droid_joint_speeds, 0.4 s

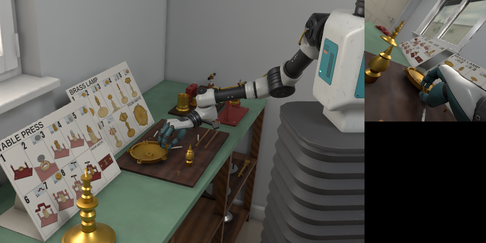R joints 0 42 67 127 -40 -95, 461 -407 43, 52 26 -81, 73 36 58, 12, tips 15 33 124, 23 61 125, 6 60 125, -10 41 58, -21 40 53. Torso joints 443. Base. Camera 600 1090 834, -12 -90 -41, -99 11 5

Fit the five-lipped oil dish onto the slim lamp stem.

[-0.06, 0.02, 0.66, -1.39, 0.13, 1.48, 1.00, 0.000, 0.000, 0.000, 0.000, 0.000, 0.000, 0.000, 0.000, 0.000, 0.000, 0.003, -0.003, -0.001, 0.002, -0.002, 0.000, 0.000, 0.000, 0.000]
